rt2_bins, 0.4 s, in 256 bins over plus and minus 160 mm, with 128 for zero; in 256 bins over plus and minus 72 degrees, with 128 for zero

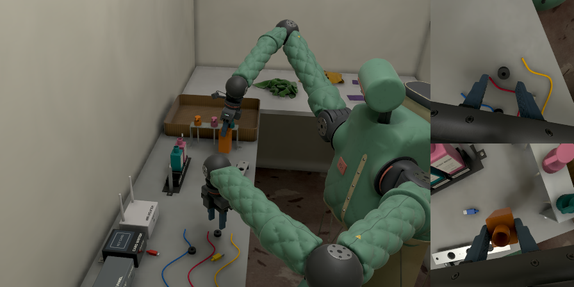R 496 -404 150, 17 -12 -98, -56 -83 0, 41. L 649 39 63, 0 0 -100, -39 92 0, 47. Camera 916 1032 948, -22 -84 -50, -97 25 0

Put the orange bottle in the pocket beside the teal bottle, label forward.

0 193 157 167 128 128 86 171 129 128 127 128 128 128 145
